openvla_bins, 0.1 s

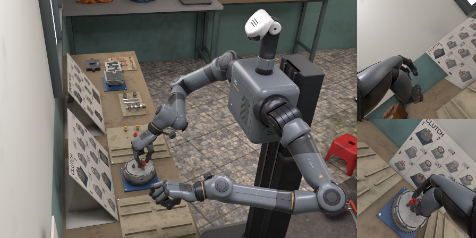R -147 173 1628, -3 84 54, -92 18 -34, 5, tips 16 30 123, 25 58 125, 6 45 63, -14 43 56. L -71 276 1308, -68 63 37, 73 54 42, 13, tips 17 -26 108, 26 -67 110, 6 -44 75, -13 -40 67. Base. Camera 1154, 4 -83 -55

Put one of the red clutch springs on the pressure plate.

128 129 128 128 128 128 0 128 128 128 128 128 128 128 128 128 128 128 128 128 128 128 128 128 128 35 128 128 128 128 128 128 128 128 128 128 128 128 128 128 128
